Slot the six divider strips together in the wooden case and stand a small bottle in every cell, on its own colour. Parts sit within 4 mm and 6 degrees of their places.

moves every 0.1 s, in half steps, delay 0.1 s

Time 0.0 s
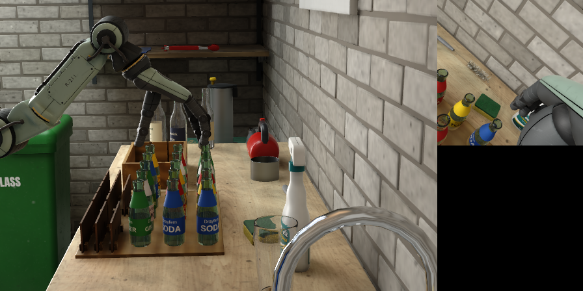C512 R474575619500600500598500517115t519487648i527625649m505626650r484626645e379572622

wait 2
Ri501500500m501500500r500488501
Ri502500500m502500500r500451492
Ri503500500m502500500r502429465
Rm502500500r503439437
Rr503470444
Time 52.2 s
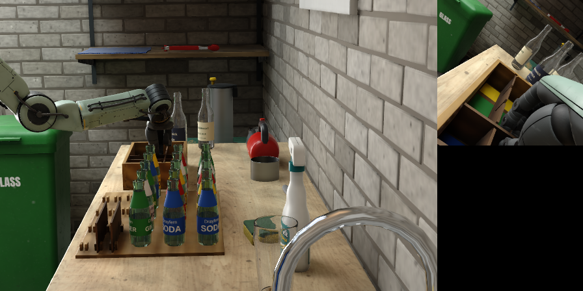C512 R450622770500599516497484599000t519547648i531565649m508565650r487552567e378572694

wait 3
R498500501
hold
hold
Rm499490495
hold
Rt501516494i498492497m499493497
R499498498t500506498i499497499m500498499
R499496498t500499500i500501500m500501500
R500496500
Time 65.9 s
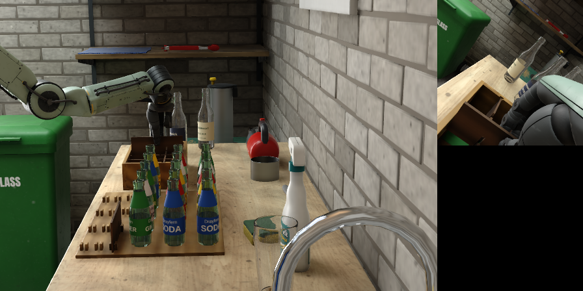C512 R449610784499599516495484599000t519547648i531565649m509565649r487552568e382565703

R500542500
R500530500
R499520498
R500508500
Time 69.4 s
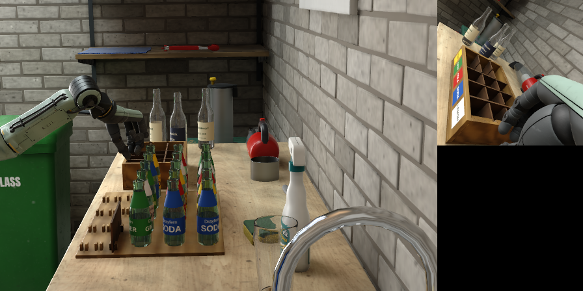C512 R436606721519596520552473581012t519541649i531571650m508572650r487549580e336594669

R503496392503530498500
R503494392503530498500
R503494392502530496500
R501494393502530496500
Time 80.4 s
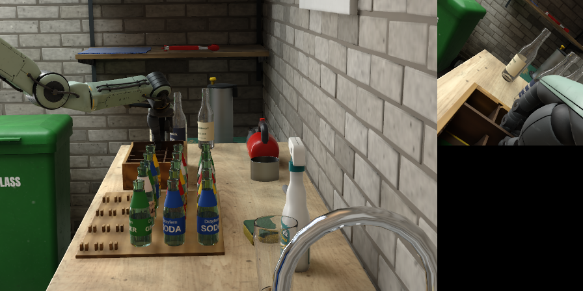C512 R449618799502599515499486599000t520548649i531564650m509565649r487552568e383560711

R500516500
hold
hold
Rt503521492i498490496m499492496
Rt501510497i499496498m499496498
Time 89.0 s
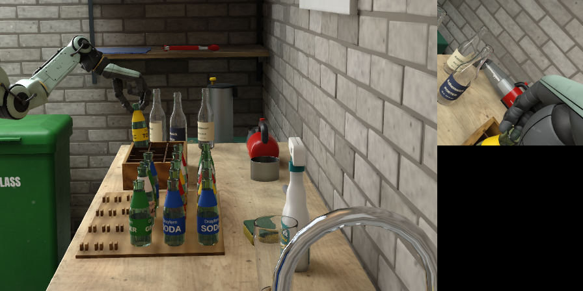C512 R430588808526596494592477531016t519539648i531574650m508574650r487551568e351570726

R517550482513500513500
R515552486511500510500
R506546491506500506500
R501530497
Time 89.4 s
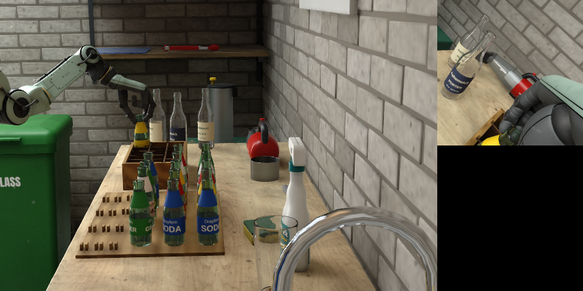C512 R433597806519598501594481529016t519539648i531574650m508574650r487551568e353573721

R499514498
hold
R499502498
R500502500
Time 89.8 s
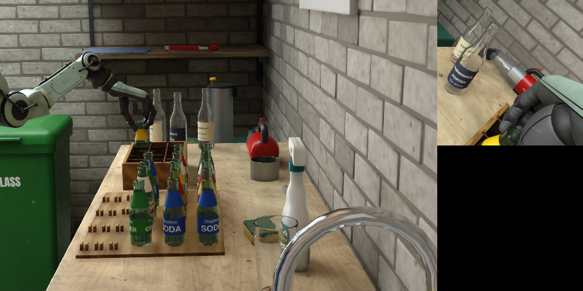C512 R433603805518598502594482529016t519539648i531573650m508574650r487551568e352574720

hold
Rt501514496i499493498m500493497
Rt500505499i500498499m500498499
R500500500t500499500i500501500m500501500
R500498500
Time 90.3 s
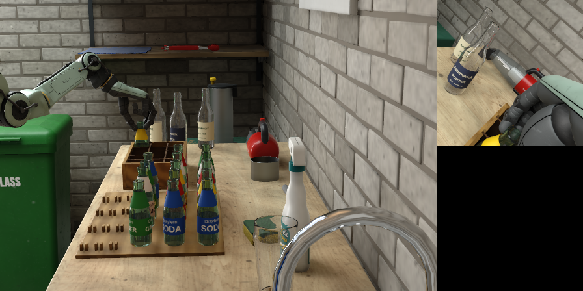C512 R433603805518598502594482529016t519538648i531574650m508575650r487551568e352574720

Rt500499500i500501500m500501500
R500496500i500501500
R500492500t500497500i500503500m500503500
R500476500t500493500i499507500m500507500r500499503
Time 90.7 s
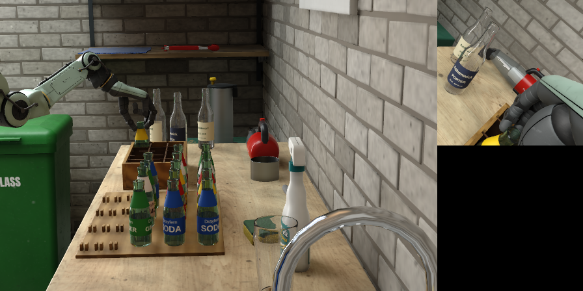C512 R433603805517598502594483529020t519536649i531576650m508576650r487551568e352574720

R501462497t501490500i500510500m500510500r500498507
R508454479r500497508
R519456455m500504500r500498508
R529472430501500502500
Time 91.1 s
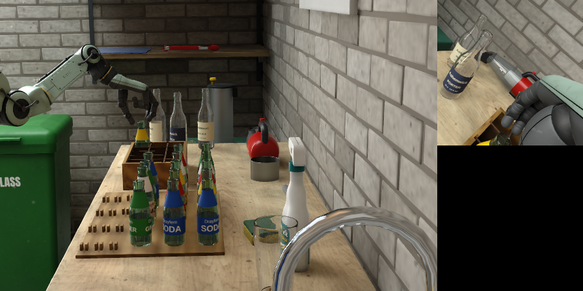C512 R433597804518598503594482529036t519529649i531584650m508584650r487550572e353574720

R535490412r500500503
R538498406r500500502
R539500407500500500500
R537500408
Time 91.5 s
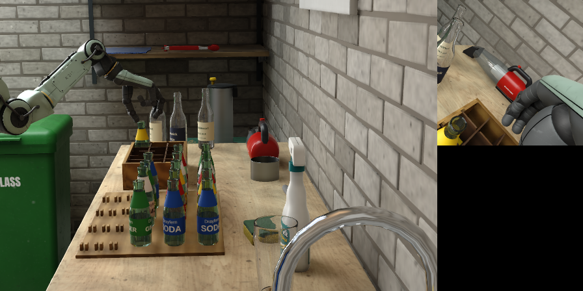C512 R441591785517598503594483529041t520526649i531586650m508587650r487548579e355578710

R537498408
R538498406500500500500
R538500406
R539498407
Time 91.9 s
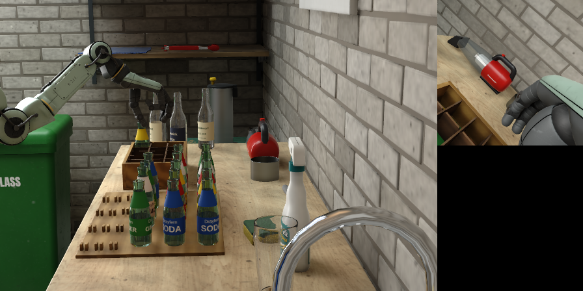C512 R448591767517598504594482529041t520526649i531586650m508587650r487548580e357583699

R539498407502502499500
R537498408
R536500407
R539498407
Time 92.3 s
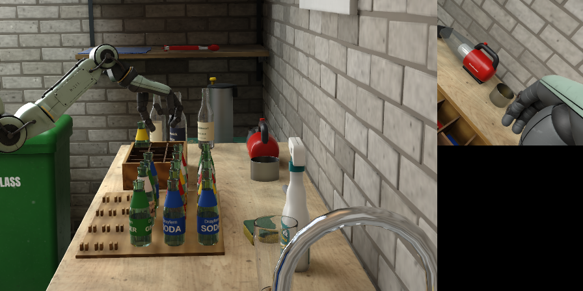C512 R458591744518598505594482529041t520526649i531586650m508587650r487548580e358585690

R539498407
R537498408
R536500414502500499500
R525506435
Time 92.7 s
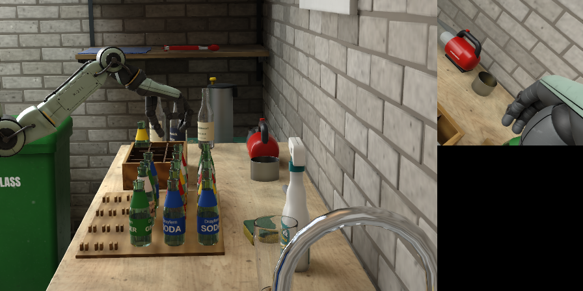C512 R466591723518598505594482529041t520526649i531586650m508587650r487548580e361586682

R515512460
R507510481
hold
hold
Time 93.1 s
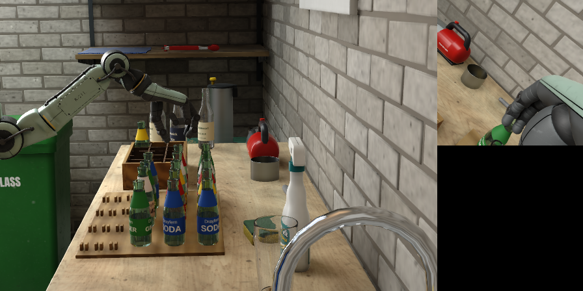C512 R471592712518598506594481529041t520526649i531586650m508587650r487548580e362586677

hold
R499512503t500502500i500499500m500498500
R498526504497500499500t500505500i500495500m500495500
R498534504m500495500
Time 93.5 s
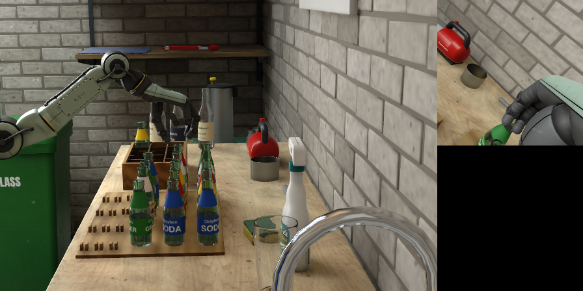C512 R471593713518598506594481528041t520526649i531586650m508586650r487548580e361586677

R498534501t500505500i500495500m500495500
R500530500t500504500i500495500m500495500
R500526500t500504500i500495500m500495500
R498516501t500504500i500495500m500494500
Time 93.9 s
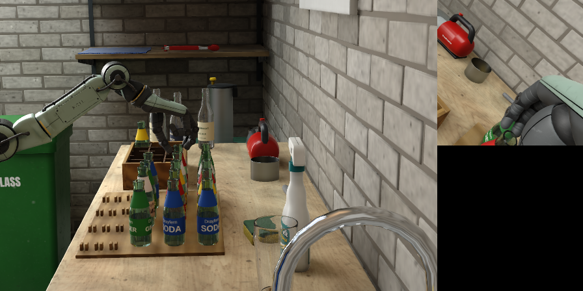C512 R470601713518598505594481529029t520532649i531580650m508580650r487548580e358588677

Rt499504500i500495500m500494500
Rt499504500i500495500m500494500
Rt500499500i500495500m500500499
Ri500495500
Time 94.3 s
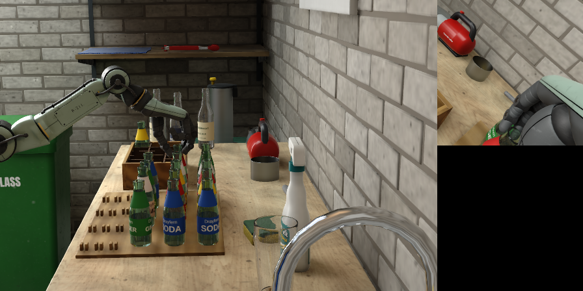C512 R470603713518598505594481529020t520535649i531574650m508575651r487548580e357588677

Rt500506498i499498499m500496498
Rt501515496i499496498m500492498r500501497
Rr500500496
R499494498t501517496i499495498m499491497
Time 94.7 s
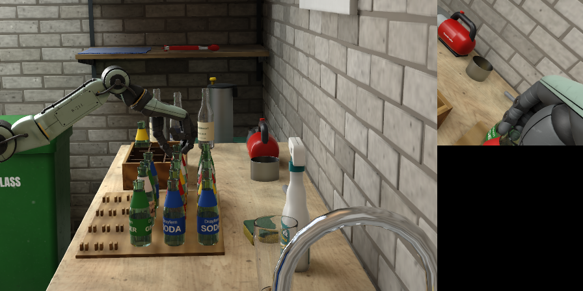C512 R470603713518598505594481529018t520535649i531572650m508574650r487548579e357588677

R499474498r500500497
R502446499t501515496r500500497
R501418502t501517495i499494498m500490496r500500497
R495404508502500499500t501519495i499493498m500489496r500501497
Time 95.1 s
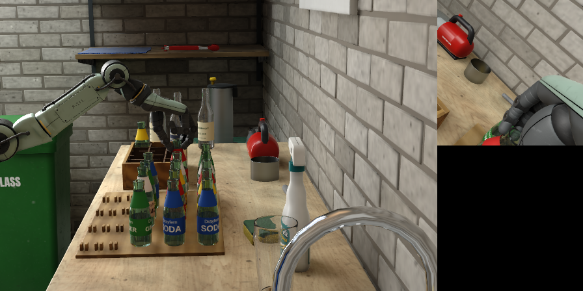C512 R470597713519598505594481529017t520537649i531572649m508574650r487549575e359587677

R480412532t501521493i499492497m500488495r500501497
R464436556503498501500r500501497
R452466577r500501497
R445488589502500499500i498493498r500501497
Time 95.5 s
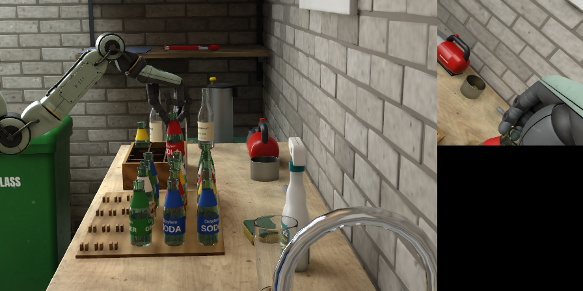C512 R467581718519598506594480529016t520537649i531571649m508574650r487549571e365584682

R441498591503500498500
R442498588t501520494m499487495r500502498
R444500587503500501500
R445500589504500500500
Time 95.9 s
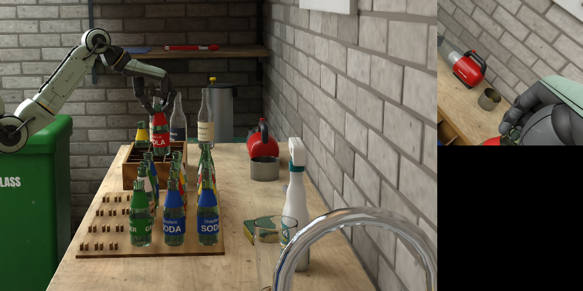C512 R454578739520598508593478528016t520538649i531571649m508574650r487551568e359585689

R443500590
R443500590503500501500
R445498589504500500500
R446500583
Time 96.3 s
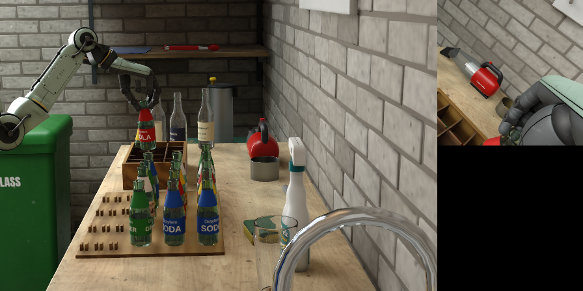C512 R441578759521597510593478527016t520537649i531571649m507574650r487552567e354585697

R460510560502498499500
R477520535
R491514515503500501500t499520494
R497504502503500501500
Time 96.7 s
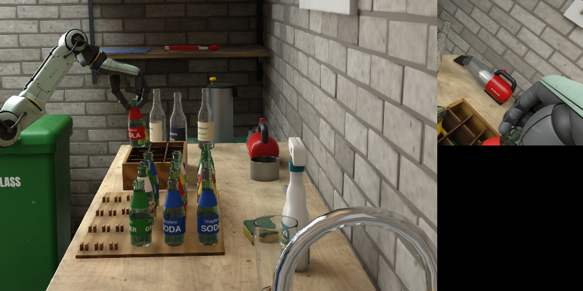C512 R433580774521597511593476528016t520537649i531571649m507574650r487552567e349584702

hold
hold
R497508502500500496500
R495520503496500490500
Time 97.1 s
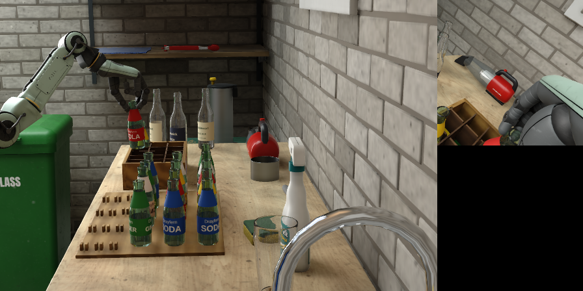C512 R432581774521597512593476527016t520537649i531570649m507574650r487552567e349585702

R497528502
R497528499
R498520497
R498510497
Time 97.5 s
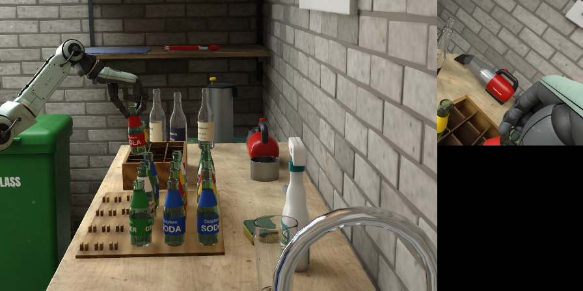C512 R432586774525596511592473528016t520537649i531570649m507574650r487552567e346587699

R502510499498500501500
R506518506495500503500i499494498m500487494
R512534516489500509500
R517550520487500513500
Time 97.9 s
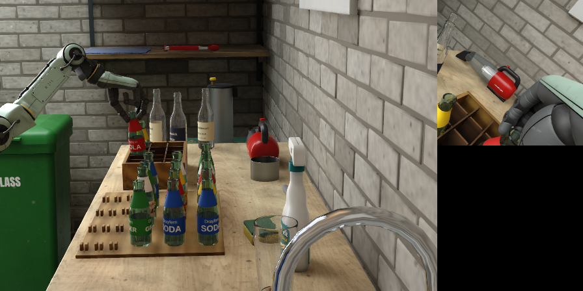C512 R432590774524597509592474528016t520537649i531570649m507574650r487552567e345587699

R514554515489500509500
R506546506494500506500
R498528501
R497512499
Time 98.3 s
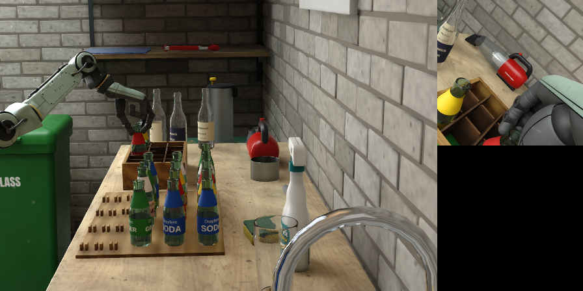C512 R435601777516599501594484530016t520537649i531570649m508574650r487552567e348585702

hold
hold
Rt499515496i499496499m500490496
Rt500505499i500499500m500496499
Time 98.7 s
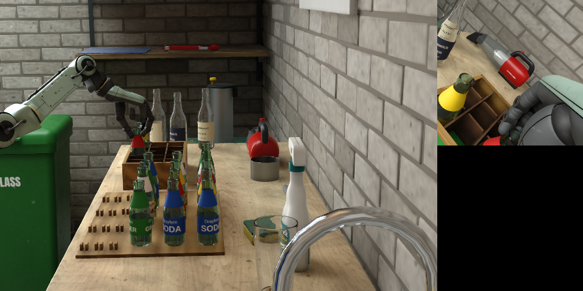C512 R434603777516599501594484530016t520537649i531570649m508574650r487552567e348585702

R499498498t500499500i500501500m500501500
R500498500
R500496500i500501500
R500492500t500500499i500501500m500501500
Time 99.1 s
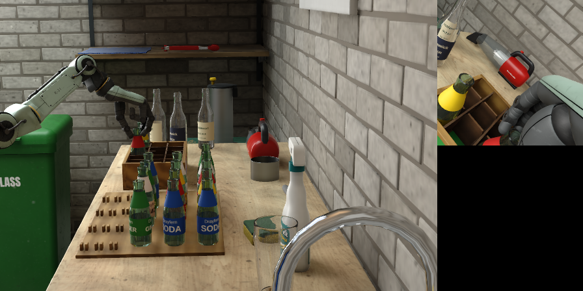C512 R434603777516599501594484530019t520535649i531572650m508575651r487552567e348585702

R500476500t500498500i500503500m500503500
R501460497t500494500i500508500m500507499r500498504
R504454476500502500500t500491500i500511500m500510499r500497507
R510458451i500511501r500497509
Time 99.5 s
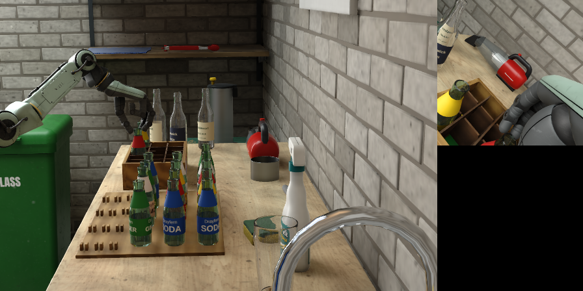C512 R434598777516599501594484530025t520533649i531575650m508579650r487552568e349584703

R516474424500504500500t500496500i500507500r500498508
R519490406m500501500
R520498400502504499500i500501500r500500503
R519498398502504499500r500500502
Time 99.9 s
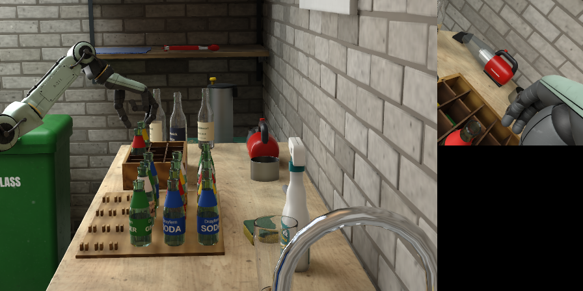C512 R437592764517599501595484528041t519526649i531585650m508586650r487548577e349586697

R520498400500504500500
R521498402500506500500
R521500402
R520500400500504500500
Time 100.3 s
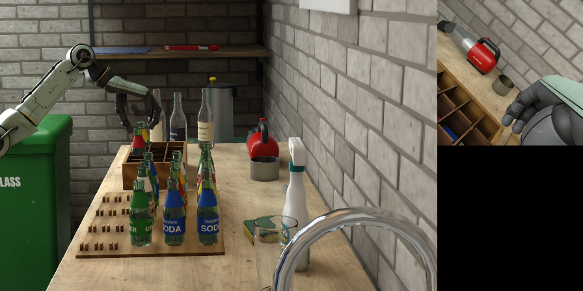C512 R441591742517598502595483525041t519526649i531586650m508586650r487548580e347590686

R520498400502506499500
R520498400
R520498400499504498500
R520498400500506500500
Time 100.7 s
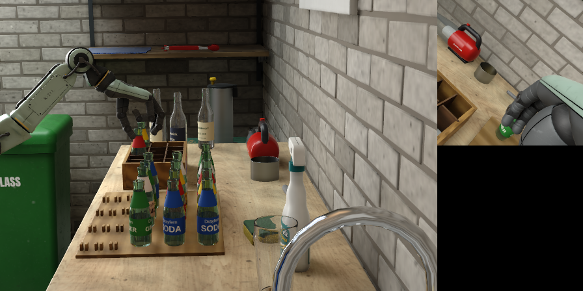C512 R446591720518598503596482521041t519526649i531586650m508586650r487548580e345592677

R521498402
R520498407499504498500
R515506429501504497500
R508514457
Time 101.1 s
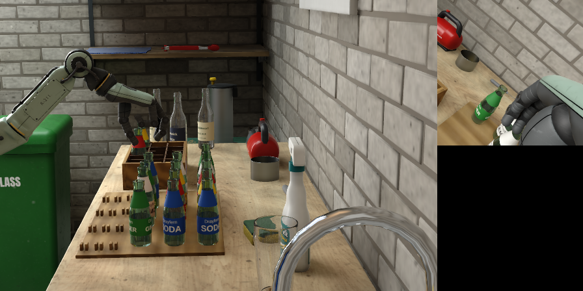C512 R451590695518598503597481518041t519526649i531586650m508586650r487548580e345592671

R502510480
R500502496498502501500
hold
hold
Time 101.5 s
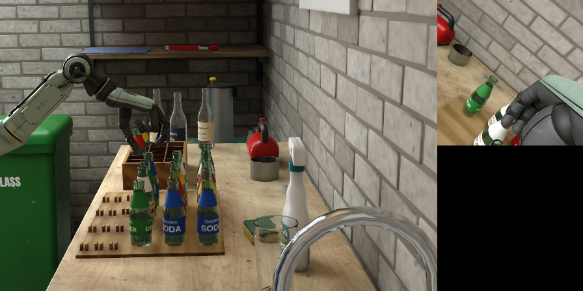C512 R452592689519598504597481517041t519526649i531586650m508586650r487548580e344593669

R500514500t500503500i500498500m500498500
R500526500t500506500i500494500m500495500
R500534500
R501534502t500505500i500494500m500495500
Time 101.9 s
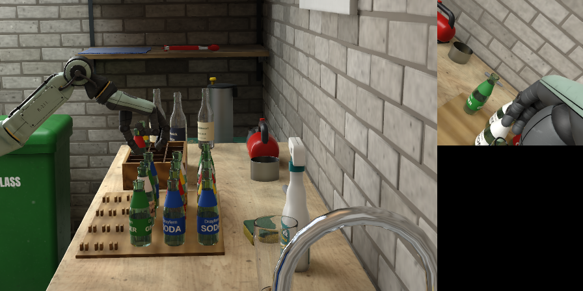C512 R452595689518598503597481516037t520528649i531584650m508584650r487548580e343593669

R500532500t500505500i500494500m500495500
R500526500t500505500i500494500m500495500
R500514500t500505500i500494500m500495500
Rt500505500i500494500m500495500
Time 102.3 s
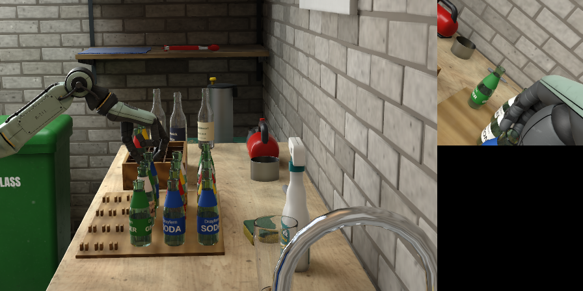C512 R452602689518598503597481516023t520534649i531576650m508578650r487548580e339594669

Rt499500500i500494500m500495500
Rt500505499i499497499m500498499
Rt501513496i498495497m500496497r500501497
Rt502522493i498493496m500493496r500500496
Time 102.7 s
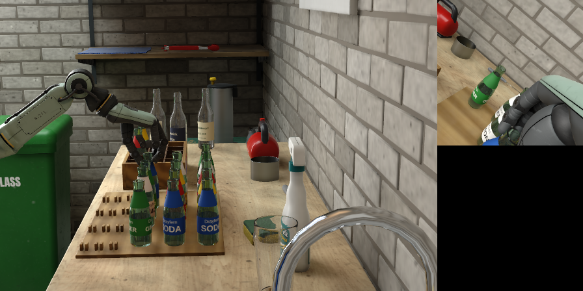C512 R452602689519598503597481516019t519535649i531572651m508574650r487548580e339594669

Rt503521493i498491497m500492496
Ri499490497m499490497r500500497
R500496500r500500497
R498478504m499490496r500500497
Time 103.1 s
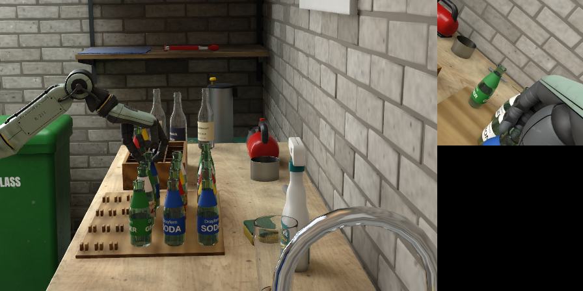C512 R452603689518598503597481516016t519539648i531573650m508575649r487548576e339594669

R497458514499500498500i498489497m500491496r500501497
R489454547499498498500r500501497
R479458579497496499500
R474462594497496499500r500501497
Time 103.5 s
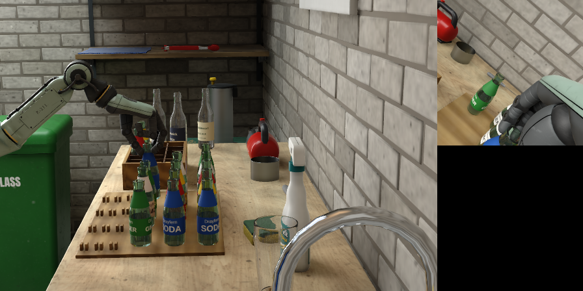C512 R451596694519598503597481517016t520538648i532572650m508574649r487549572e341593670

R473462597497496499500
R475462596497496499500
R477464595497494499500r500501498
R477464595497494499500
